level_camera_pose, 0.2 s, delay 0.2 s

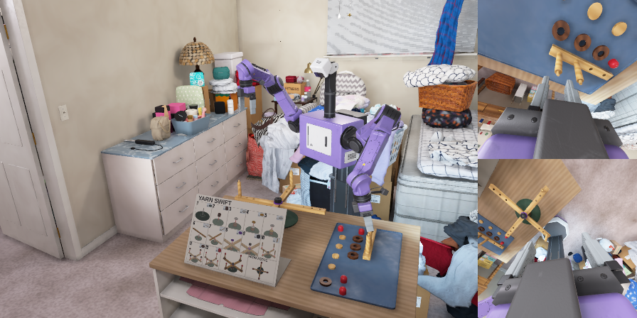R 18 432 1903, 0 100 0, -52 0 86, 94. L 487 819 1351, 24 97 -4, 17 0 99, 33. Base. Camera 1770, -2 34 94, 100 6 0
R505608726500600500448500586094 L622705588524597496517500599033 B500500500

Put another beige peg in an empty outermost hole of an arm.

L622710588
